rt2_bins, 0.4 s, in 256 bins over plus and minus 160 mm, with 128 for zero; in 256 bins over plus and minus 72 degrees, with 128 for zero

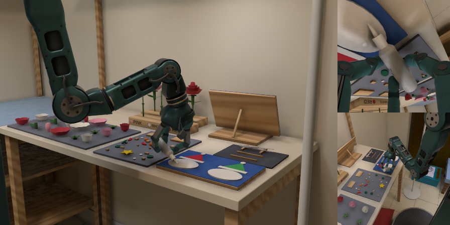R 402 -46 59, -1 47 -88, -53 75 40, 34, tips 0 -25 152, 24 14 153, -20 12 152. Base. Camera -219 -875 387, 59 78 -21, 79 -61 -2

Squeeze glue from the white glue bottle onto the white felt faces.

0 128 128 128 128 128 128 226 128 132 126 124 125 126 133 125 127 128 128 128
